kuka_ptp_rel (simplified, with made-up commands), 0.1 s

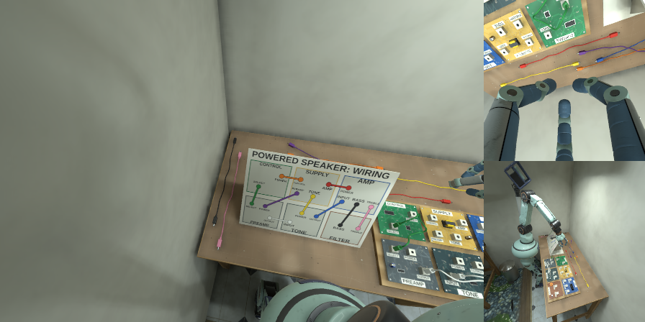R joints 44 12 116 24 38 -103, 376 -291 281, 31 -2 -95, 71 67 22, 26, tips 0 -21 147, 18 11 147, -19 11 147. Torso joints 316. Base. Camera 37 224 754, 53 11 -84, 20 -98 0

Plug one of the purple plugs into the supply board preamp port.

PTP_REL {A1 -0.53, A2 1.42, A3 -1.48, A4 -0.71, A5 1.83, A6 0.47}
GRIP(25.9)
